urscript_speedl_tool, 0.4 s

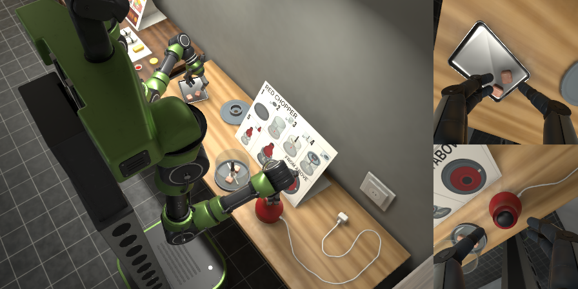R 141 1249 670, 0 100 0, 7 0 -100, 71, tips 0 -45 146, 12 44 147, -12 44 147. L -146 1348 1285, 0 100 0, 84 0 -54, 41, tips 0 30 145, 12 -29 147, -12 -28 147. Base. Camera 2217, -3 82 57, 100 4 0

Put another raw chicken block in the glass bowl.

speedl(in_tool([0.000, 0.000, 0.000, 0.00, 0.00, 0.00]), a=5) # right
rq_move(110) # right
set_thumb([0.000, 0.000, 0.000]) # right
set_index([0.000, 0.000, 0.000]) # right
set_middle([0.000, 0.000, 0.000]) # right
speedl(in_tool([-0.001, 0.003, 0.010, -0.01, 0.02, -0.07]), a=5) # left
rq_move(172) # left
set_thumb([0.000, 0.000, 0.000]) # left
set_index([0.000, 0.004, 0.001]) # left
set_middle([0.000, 0.000, 0.000]) # left
set_base([0.000, 0.000, 0.000])
